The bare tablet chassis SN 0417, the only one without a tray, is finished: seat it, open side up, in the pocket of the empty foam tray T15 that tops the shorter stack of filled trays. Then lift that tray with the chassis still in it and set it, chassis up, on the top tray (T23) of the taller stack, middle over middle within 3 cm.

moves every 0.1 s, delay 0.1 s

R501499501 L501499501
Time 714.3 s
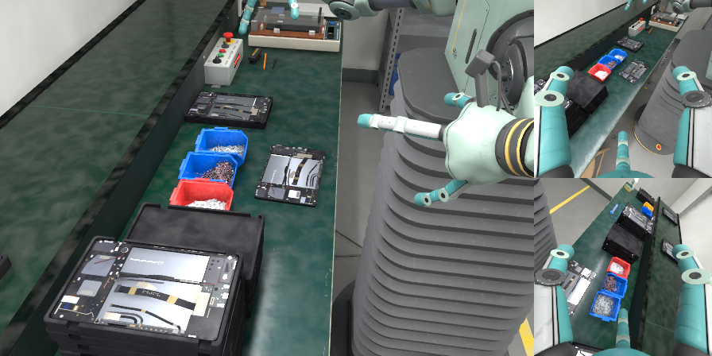C538 R495585513487553416401496513142t500418647i571541647m429541647e557597576 L551584380461548579568457560142t500582647i571459647m429459647e599621329

Rt500498499i502501499m498501499
Rt500490495i509505495m491505495
Rt500481488i518510489m482510489
Rt500477483i521512484m479512484
Rt500481485i517510486m483510486
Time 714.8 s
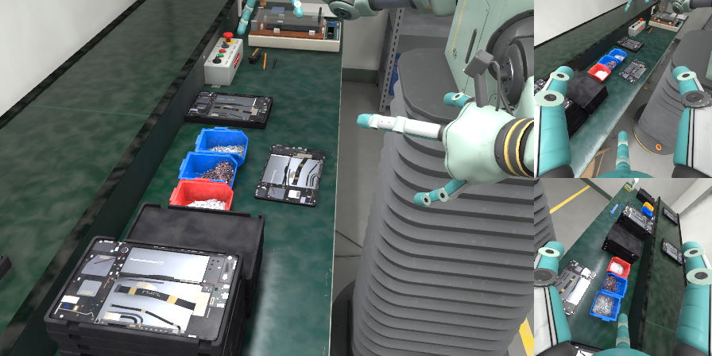C538 R495585513487553416401496513142t500401636i586549638m414549638e557597576 L551584380461548579568457560142t500582647i571459647m429459647e599621329

Rt500490491
hold
R502499500t500500499
Rt500501500i499500500m501500500
R502502499501497502500t500502501i498499502m502499502
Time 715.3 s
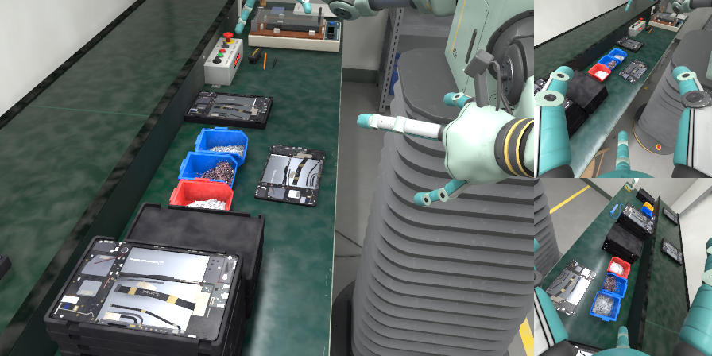C538 R495585513487553416401496513142t500391627i595555629m405555629e557597576 L551584380461548579568457560142t500582647i571459647m429459647e599621329

R503507498502493504500t500505504i493496506m507496506
R505516495504485508500t500503502i498498502m502498502
R507525493506476512500t500500501i501500499m499500499
R508532490508470516500t500498499
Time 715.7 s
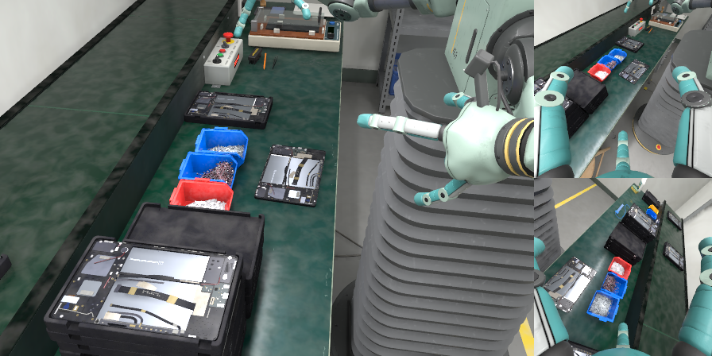C538 R497590512494555417401488499142t500395630i592553632m408553632e555599575 L551584380461548579568457560142t500582647i571459647m429459647e599621329

R509536489509466518500
R509538488509465518500e483507478
R510538488510464518500 L502498500
R510538488510464519500e485500483
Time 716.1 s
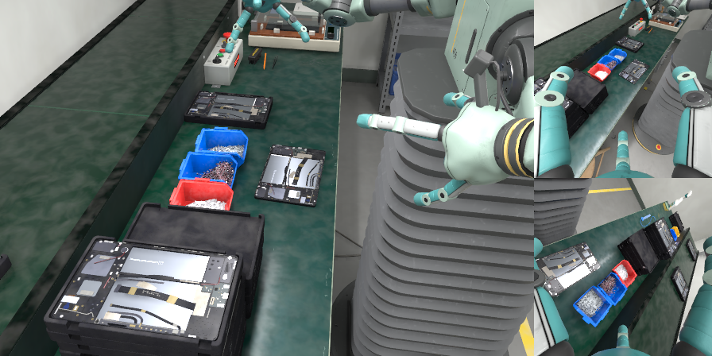C538 R500603508513563424413471461142t500393629i594554630m406554630e550601568 L550584380461548579568457560142t500582647i571459647m429459647e599621329

R510538488510464519500e488495488
R511538488510464519500e489492491
R511538488510464518500e490494490
R511538488510464519500e490494490
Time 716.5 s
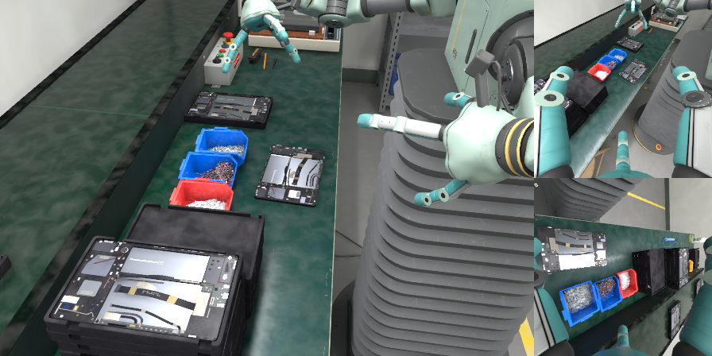C538 R503616504526575440443462427142t500393629i594554630m406554630e547599565 L551584380461548579568457560142t500582647i571459647m429459647e599621329

R511538487510464519500e491499488
R511538487510464519500e492503487
R512538487509464519500e493507486
R512538488509464518500e494508487
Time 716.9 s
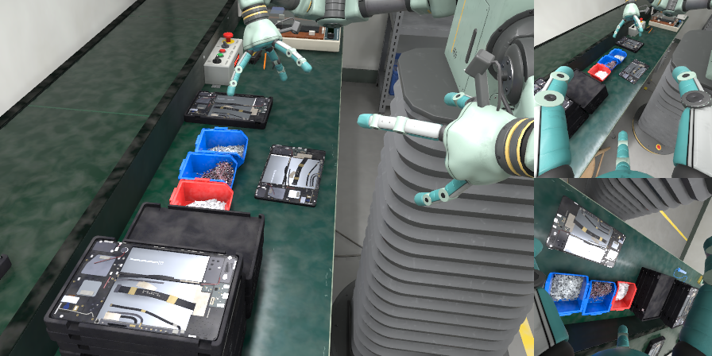C538 R506629501530587460485463408142t500393629i594554630m406554630e545600561 L551584380461547579568457560142t500582647i571459647m429459647e599621329

R512538488509464518500
R512538488510464519500
R512539487510465519500e501524484
R513543486509466518500
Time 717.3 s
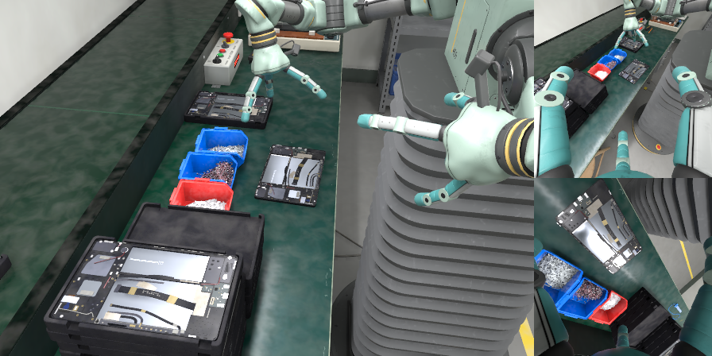C538 R510642497523595480530474408142t500393629i594554630m406554630e544605557 L551584380461548579568457560142t500582647i571459647m429459647e599621329

R515550485509468517500
R517559484508470516500e517547479
R518566483507472515500
R517563484506477512500
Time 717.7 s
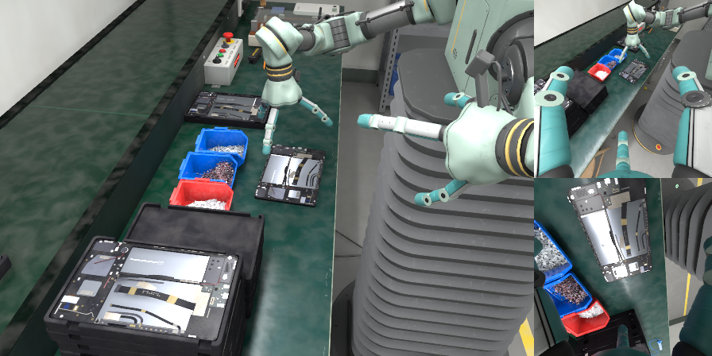C538 R514663492507600496566492425142t500393629i594554630m406554630e549619550 L551584380461547579568457560142t500582647i571459647m429459647e599621329

R514552487505482510500
R510534491503489507500
R506518496
L501499501
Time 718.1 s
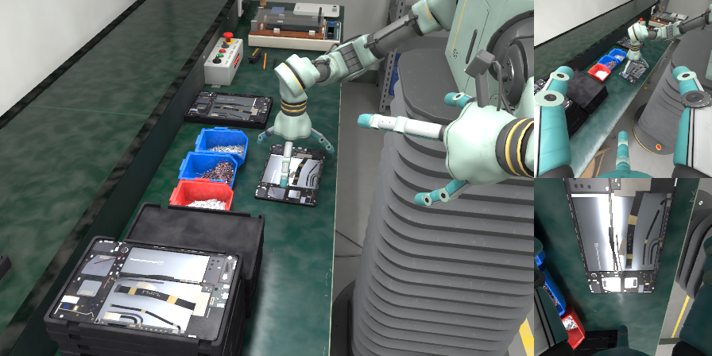C538 R517674489501600500575500434142t500393629i594554630m406554630e556631545 L551584380461547579568457560142t500582647i571459647m429459647e599621329

hold
R501499501500500500500
hold
R501501501t500499499
R500510501t500503502i495497505m505497505
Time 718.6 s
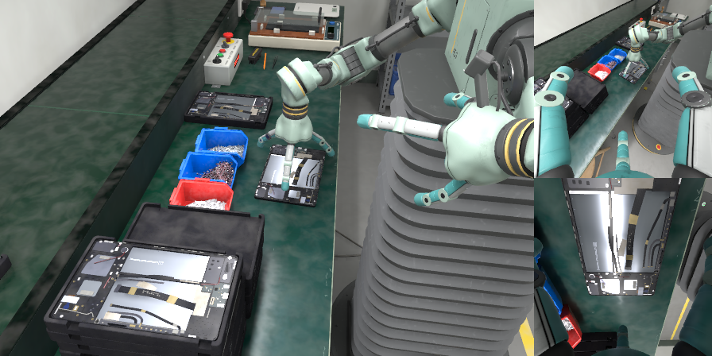C538 R517675489500600500576500435142t500393629i594554630m406554630e557632545 L551584380461547579568457560142t500582647i571459647m429459647e599621329

R499520502t500502501i498499501m502499501
R499530503t500505503i493496506m507496506e518522486
R499534503t500505504i499500500m501500500e520524485
R500531502i497498501m503499501e518521486
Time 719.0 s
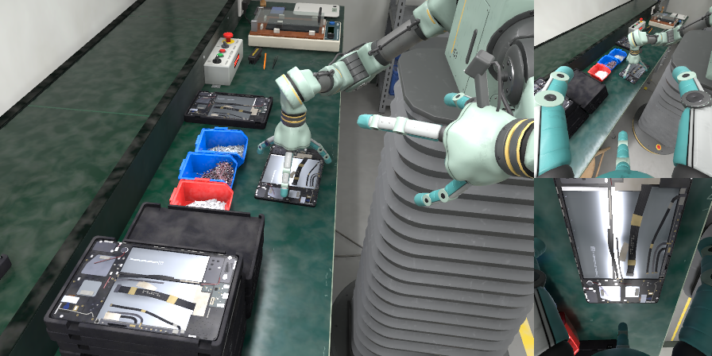C538 R517683489501600500576500434142t500397632i589551634m411551634e561637542 L551584380461547579568457560142t500582647i571459647m429459647e599621329

R501524502t500503503i498499500m502499500e513515490
R501514502t500503502i497498501m503498501
R502507502500501501500t500503502i496498503m504497503
R503502505500505501500t500510506i486492508m513492508
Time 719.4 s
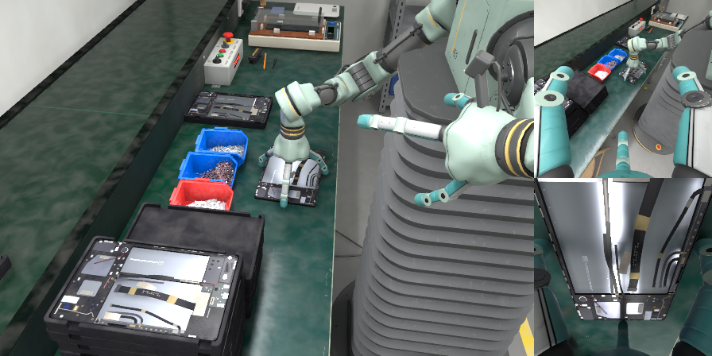C538 R517690490500600500575500434142t500401635i587550635m414550635e565641539 L551584380461547579568457560142t500582647i571459647m429459647e599621329

R506501509500511500500t500512506i483490509m516491509
R510501515500519500500t500509505i487493508m512493507
R513502521500526500500i489493506m508495504
R515502524501530500500t500506503i492493505m505496503
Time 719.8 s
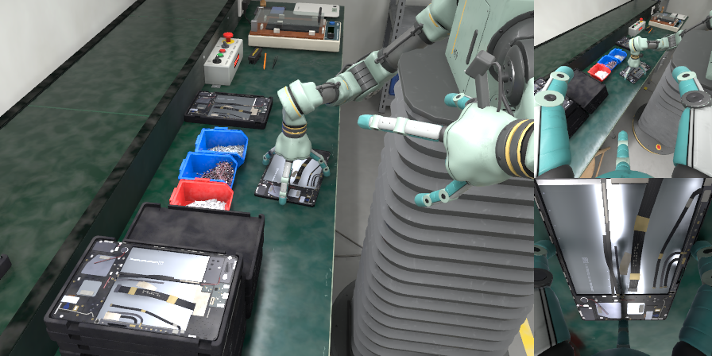C538 R519689493500600499561500421142t500403636i584550636m418548638e567641543 L551584380461547579568457560142t500582647i571459647m429459647e599621329

R516502525501531499500t500505503i493494505m503497502e518503517
R517502525500532499500t500504503i494494505m502497502
R517502525500532499500m502497502
R517502525500533500500t500504502i495495504
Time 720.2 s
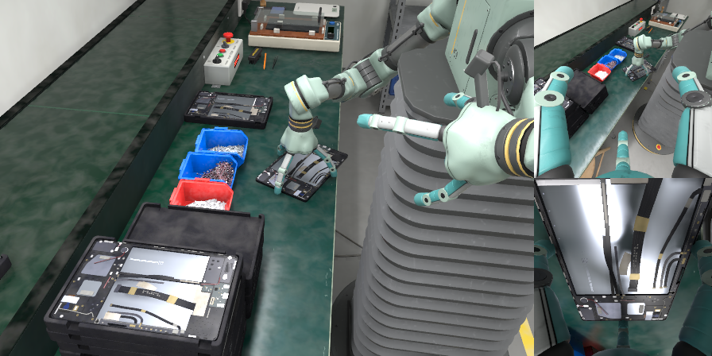C538 R523689500500600500536500407142t500402636i584549636m417548637e573642549 L551584380461547579568457560142t500582647i571459647m429459647e599621329

R517502524500532500500t500503502i497496503m500499501
R516502522500532500500t500502501i498497502m499500500
R514502520500532499500t500501501i499498501m498500499
R513502517500532499500i500498501e515501510
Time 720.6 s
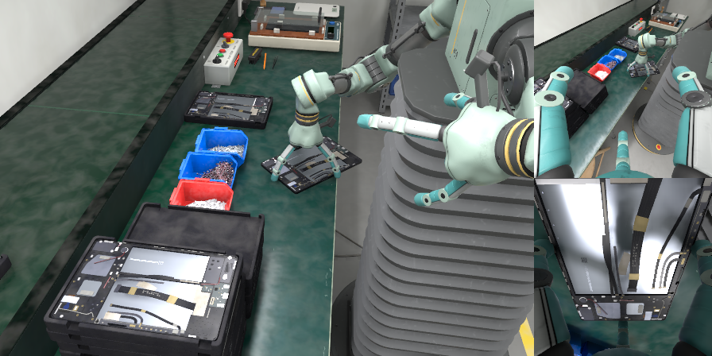C538 R527689507500600500503500400142t500401636i585549636m415549636e577641555 L551584380461547579568457560142t500582647i571459647m429459647e599621329

R512502514500532500500i500499500m499500499e514502508
R512501513500532500500t500501501i499501500e514502507
R512501513500532500500
R512501512500532500500m501499501
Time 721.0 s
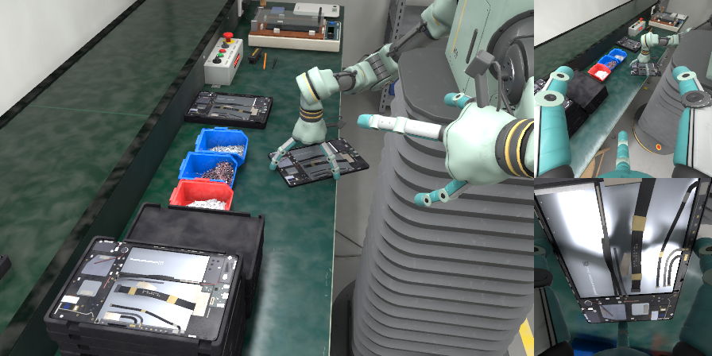C538 R530690512500600500466500406142t500400635i587550634m413550634e581641558 L551584380461547579568457560142t500582647i571459647m429459647e599621329

R511501513500532500500
R511501513500532500500i497499502
R511501513500532500500t500502500
R511501513500532500500m501498501e513501508
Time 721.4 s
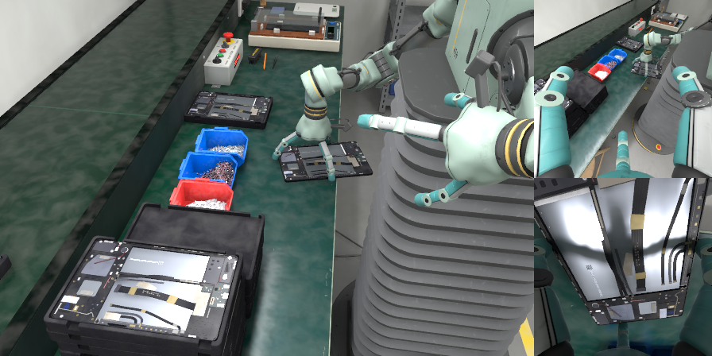C538 R533690515500600500440500420142t500400635i588550634m413550634e585641561 L551584380461547579568457560142t500582647i571459647m429459647e599621329

R510500513499532500500t500502501i495498503m502497502e513501507
R510500513500532500500t500505503i491496506m506495505e513501507
R510500513500532500500t500509505i486493508m511492507
R510501513500532500500t500512506i482490510m515490509
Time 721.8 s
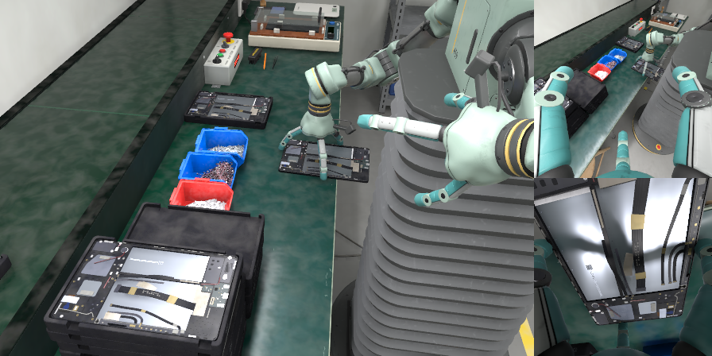C538 R536690519500600500415500448142t500402636i586550635m415549636e589641564 L551584380461547579568457560142t500582647i571459647m429459647e599621329

R511501513500532500500t500510505i484490509m513491507
R511501513500532499500t500508505i486491509m510493507
R511501513500532499500i486492508m509493505e513499507
R511501513500532499500t501507504m508494505
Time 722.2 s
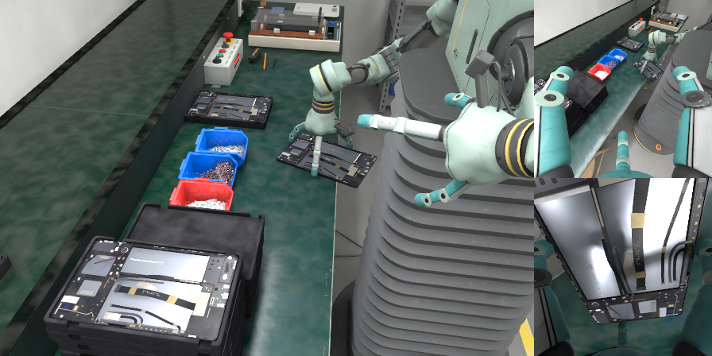C538 R538689522500600500403500475142t500402636i587550635m416549636e592640567 L551584380461547579568457560142t500582647i571459647m429459647e599621329

R511501514500532500500t501506503i488493507m506494504
R511501514500532500500t501505502i490494506m504496503
R511501513499532500500t501504502i491495506m503496503
R510501512499529499500t501504503
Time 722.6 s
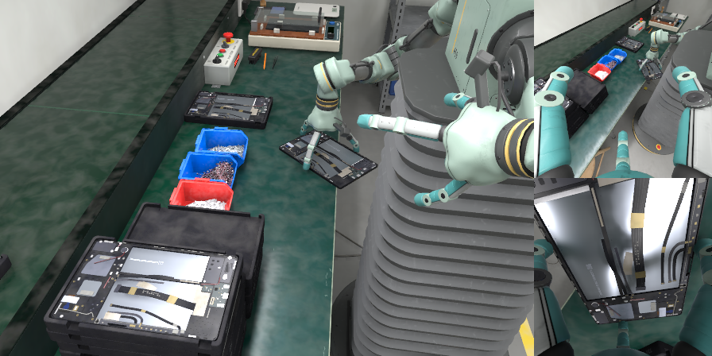C538 R541690526499600500400499508142t500401635i587550635m416549636e596639570 L551584380461547579568457560142t500582647i571459647m429459647e599621329

R508500510500524499500t501504502i492496505m503497502e509499504
R506498507500514499500t500501501i498499502m502499501
R504493505500506500500t500499499i501500500m499500500
R502484503500500500500t500498498i502501499m498501499
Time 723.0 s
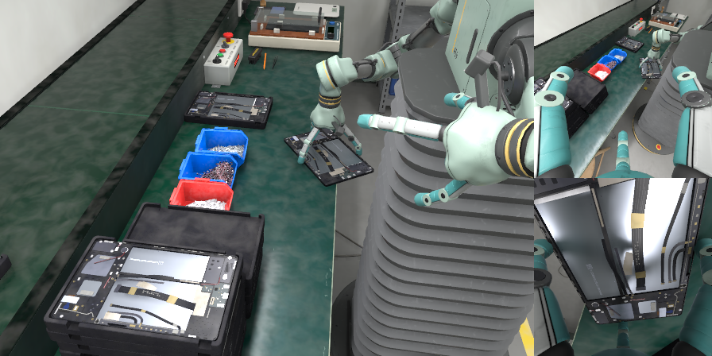C538 R543689529500600500404500527142t500401635i588551634m415549636e599638571 L551584380461547579568457560142t500582647i571459647m429459647e599621329

R500475503500498500500t500497497i503501498m497502498
R499469503t500497497m497502498
R499469503m497502498
R500478502t500498499i501501499m497501498
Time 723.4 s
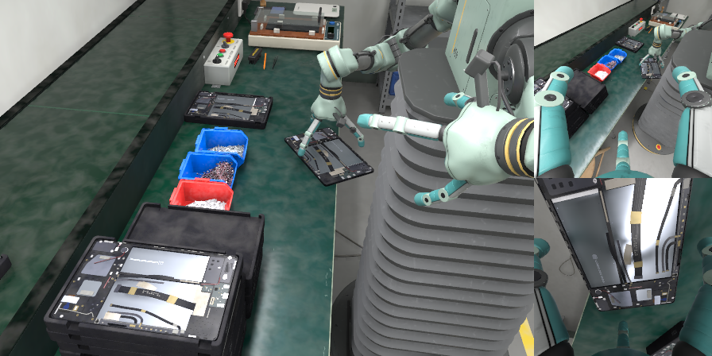C538 R543681530500600501403499525142t500397632i590551633m412551634e595633575 L551584380461547579568457560142t500582647i571459647m429459647e599621329

R501488501
Ri500501500
hold
hold
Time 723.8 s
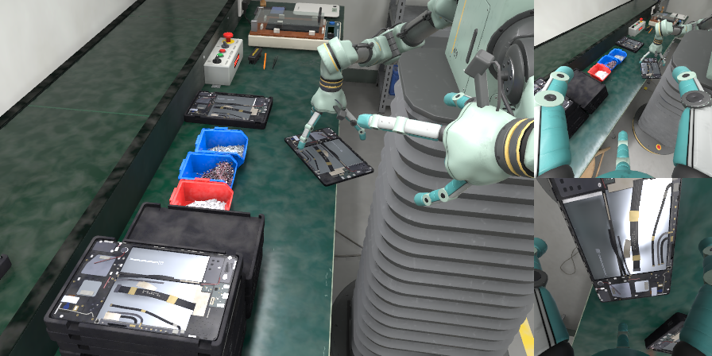C538 R543678530500600500403500525142t500396631i591552632m410552633e593631577 L551584380461547579568457560142t500582647i571459647m429459647e599621329

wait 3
R501498500
hold
hold
R501499501
hold
hold
R504497502496503500500t500506505i496497503m505497504
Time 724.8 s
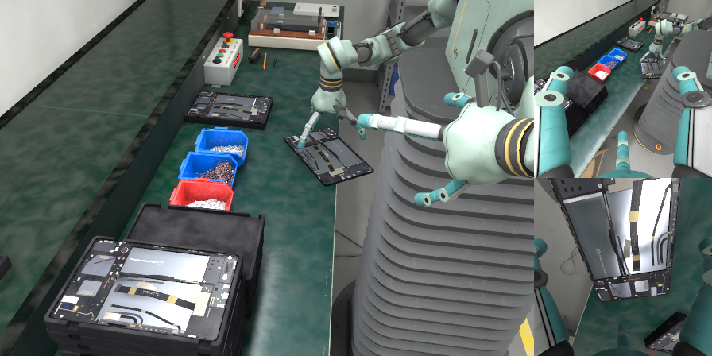C538 R543678530500600500403500525142t500396631i591552632m410552633e593631577 L551584380461547579568457560142t500582647i571459647m429459647e599621329

R507494503491508499500t500513510i490494508m511494509e515499506
R512491505484514499500t500513509
R517488506478520498500t500512508i492495506m509495507
R520486507474524498500t500511506i489494507m512493507
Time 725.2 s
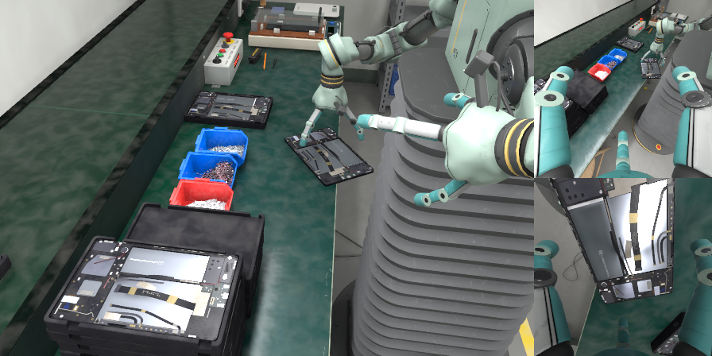C538 R545676530501599490406504534142t500408641i582547639m419547640e600630580 L551584380461547579568457560142t500582647i571459647m429459647e599621329

R521485507472527498500t500508505i488493507m512493505e556489516
R521485507471527498500t500507503i489494505m511494503e560489511
R521486507471528498500t500506502i491495503m509495502e563491506
R521488507471528498500t500506501i490494501m512493501e564493499
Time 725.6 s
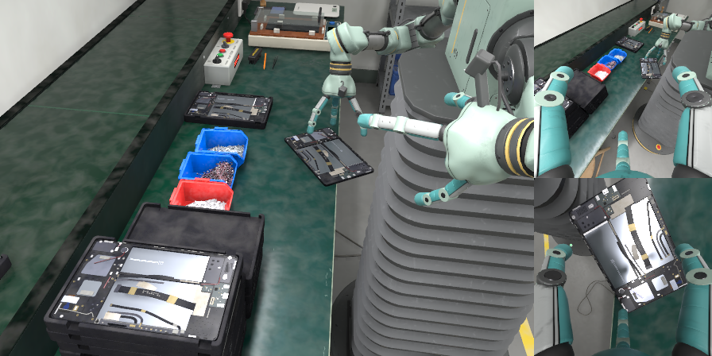C538 R552671532495590456422524558141t500420647i569540646m434538646e619626585 L551584380461547579568457560142t500582647i571459647m429459647e599621329

R522492507471528498500t500505500i489494500m511493500e564498491
R522498506471527498500t500506500i490494500m510494500e563505481
R522505506471527498500t500509500i490494500m510494500e561511471
R522509505471528498500t500509500i489494500m510494500e558515463
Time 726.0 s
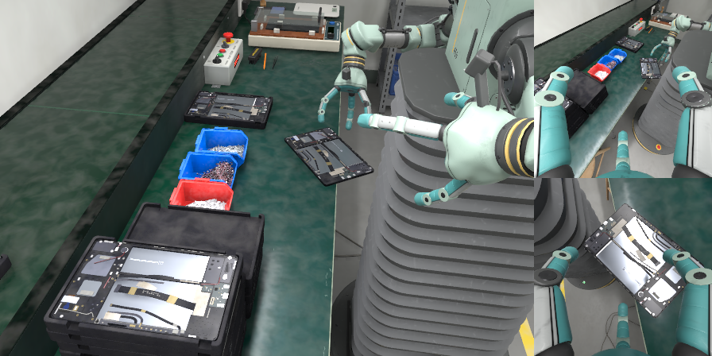C538 R558669533483574435440544567119t500427647i557533647m445531647e640627581 L551584380461547579568457560142t500582647i571459647m429459647e599621329

R522512504471528498500t500509499i489494500m510494500e554517457
R523513503471528498500t500508499i490494500m510494500e549517454
R523514503471528498500t500509500i490494500m510494500e544516452
R523514503471528497500t500509500i490494500m510494500e539514450
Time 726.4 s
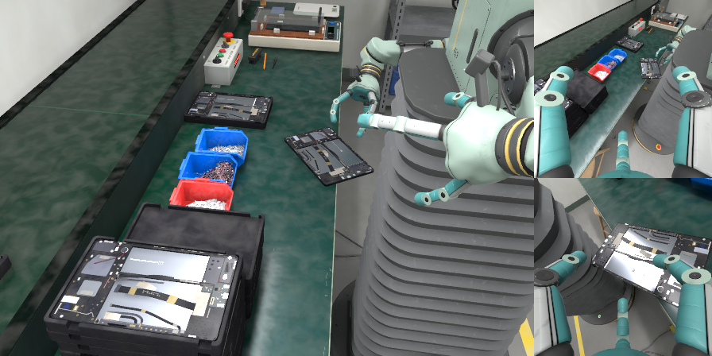C538 R564672534462552423463567564093t500438646i545526647m457524647e657632567 L551584380461548579568457560142t500582647i571459647m429459647e599621329

R522514502471528497500t500510500i490494500m511494500e535513449
R521515501471527498500t500510500i490494500m511494500e529513448
R518516500471527498500t500510500i490494500m509495500e523514447
R511520498471528498500t500512500i491495500m505497500
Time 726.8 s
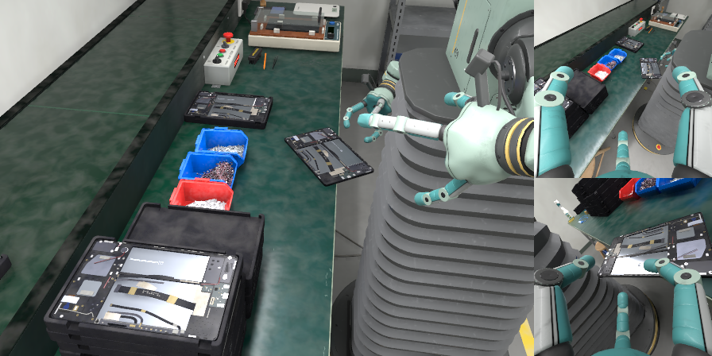C538 R570677534440528425483587547066t500451647i533519647m470517647e667636551 L551584380461548579568457560142t500582647i571459647m429459647e599621329

R504525496471528497500t500512500i495498500m503498500
R498529494471527498500t500512500i497498500
R494530494473526498500t500502499i497498499m504498499
R493526494477522498500t500508497i487492495m513493495
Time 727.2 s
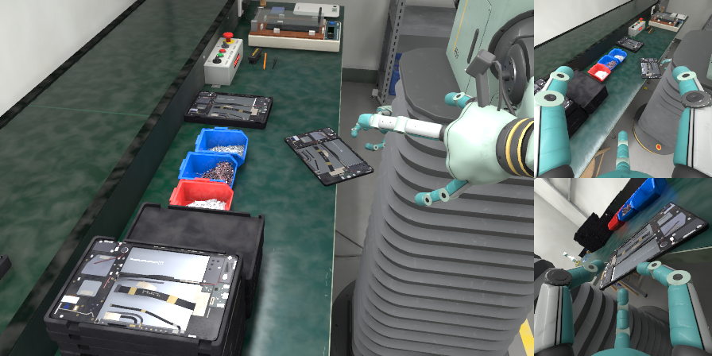C538 R571684534419508441496598519048t500465647i527515647m474515647e667643534 L551584380461547579568457560142t500582647i571459647m429459647e599621329

R494520495483517498500t500503500i499500500m501500500
R496512497489510499500t500509498i492496497m508496497
R498506499t500499501i506504502m493504502
Rt500500501
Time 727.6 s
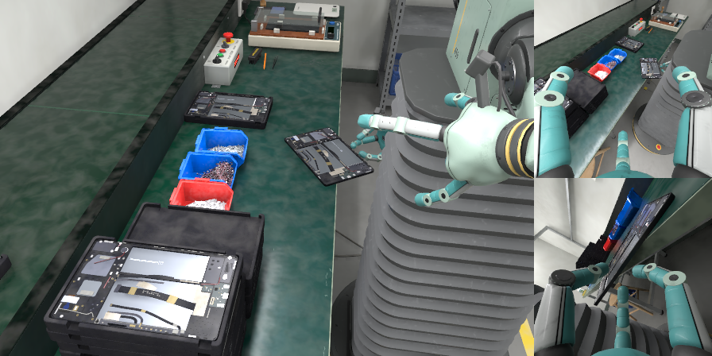C538 R568690533410500456500600501034t500471645i520512644m481511644e665646526 L551584380461547579568457560142t500582647i571459647m429459647e599621329

Rt500499502
hold
hold
R496499498t500502500i499499500m502499500
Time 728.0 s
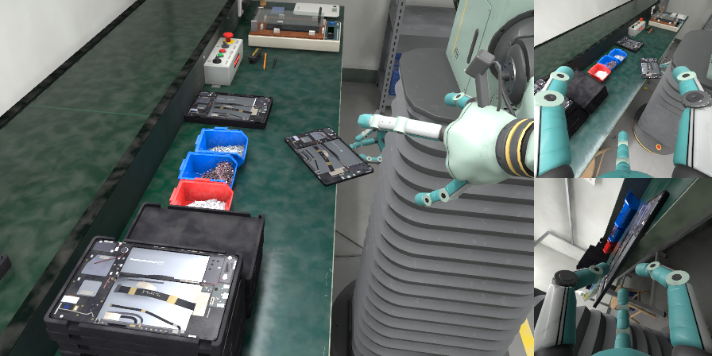C538 R568691533410500457500600500044t500470647i525515646m474515646e665647525 L551584380461547579568457560142t500582647i571459647m429459647e599621329

R491499496t500507498i492495498m508495498
R484499493t500505500i497498501m503498501
R480499491t500504500i497498501m503498501
R479499491t500503501i498499501m502499501
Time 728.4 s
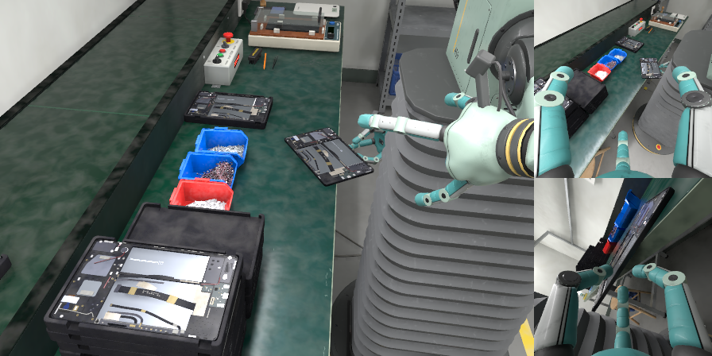C538 R563690530410500457500600500033t500476646i521512647m479512647e663648524 L551584380461547579568457560142t500582647i571459647m429459647e599621329

R481499491t500504500i496498500m504498500
R486499494t500505500i496497500m505497500
Rt500505500i496498500
R497498499t500505500i496498500m504497500
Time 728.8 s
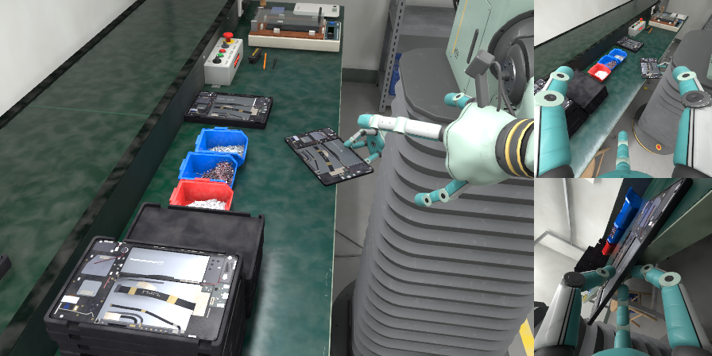C538 R559690528410500457500600500023t500481646i517510647m483510647e660650524 L551584380461547579568457560142t500582647i571459647m429459647e599621329

Rt500505500i496498500m505497500
Rt500505500i496497500m505497500
Rt500505500i496497500m505497500
Rt500505500i495497500m505497500
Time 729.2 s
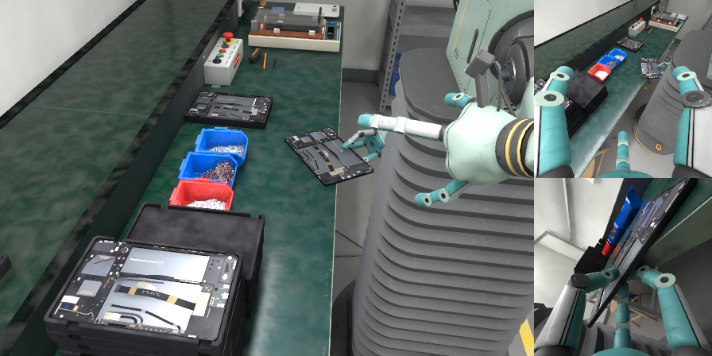C538 R559690528410500457500600500012t500487647i513507647m488507647e660650523 L551584380461547579568457560142t500582647i571459647m429459647e599621329

Rt500505500i495498500m505497500
R500499501t500499500i495497500m505497500
Rt500499499i495497499m506496499
Rt500508496i493495495m509494494
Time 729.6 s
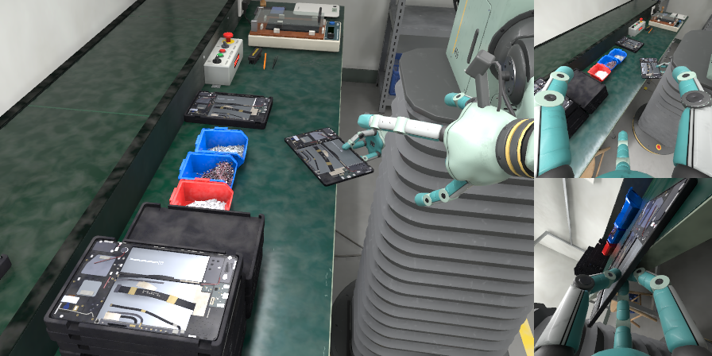C538 R559690528410500457500600500005t500487647i508505647m492505648e660650523 L551584380461547579568457560142t500582647i571459647m429459647e599621329

Rt500518491i484490488m517489487
Rt500525486i476485480m525484478
Rt500524485i476484479m525483477
Rm524483478
Ri477484480
R502496501t500522486
R502491501
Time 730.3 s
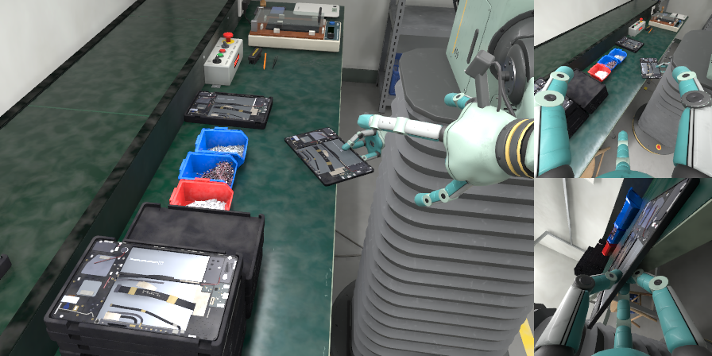C538 R558690528410500457500600500000t500491646i506505645m495505646e660650523 L551584380461547579568457560142t500582647i571459647m429459647e599621329

R498483499
R493474495500498500500
R482467487500496500500i476484479m525484478e503498505
R470464478500492500500i476484479e494502510
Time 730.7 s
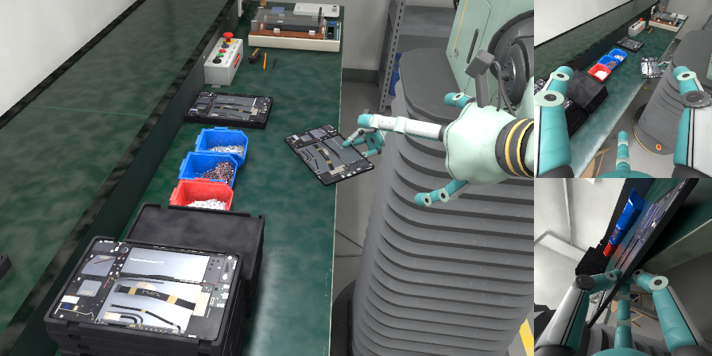C538 R557683526411501455501600500000t500491646i506505645m495505646e663648524 L551584380461547579568457560142t500582647i571459647m429459647e599621329

R458464470500490501500
R451464466500488501500
R448465464500488501500
R448465463500488501500
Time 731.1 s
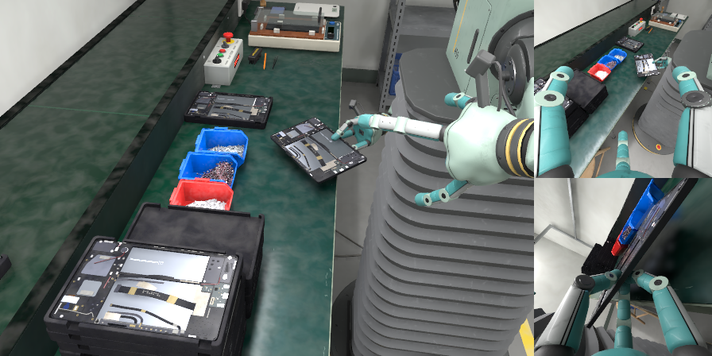C538 R544674517416501446500600500000t500491646i506505645m495505646e656651530 L551584380461547579568457560142t500582647i571459647m429459647e599621329

R448465462500488501500
R447464462500487501500e445512527
R447464462500487500500e439511525
R447464462500487500500
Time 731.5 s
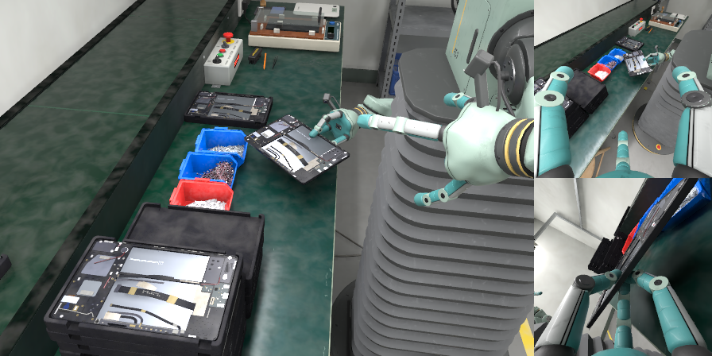C538 R527663504424500435500600501000t500491646i506505645m495505646e639655539 L551584380461547579568457560142t500582647i571459647m429459647e599621329

R448467461499487500500
R449470458499485501500
R450475454500483500500
R452481450500480500500e416497497
